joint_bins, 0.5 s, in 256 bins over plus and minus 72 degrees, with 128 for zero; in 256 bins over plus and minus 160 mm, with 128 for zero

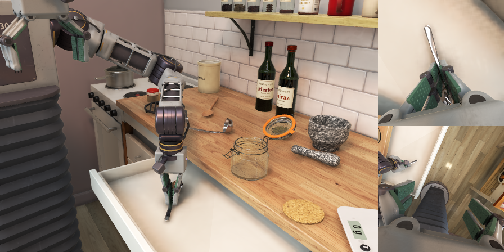R joints 116 20 -91 90 -66 97 -109, 507 19 1308, 0 0 -100, 0 -100 0, 112. L joints 38 57 -55 105 62 -86 -9, 511 304 895, 1 0 -100, -76 -65 -1, 7. Torso joints 455. Camera 1140 -193 1421, -70 62 -36, 67 75 0

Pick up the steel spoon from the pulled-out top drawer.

128 128 128 128 128 128 128 255 128 128 128 128 128 129 127 81 128
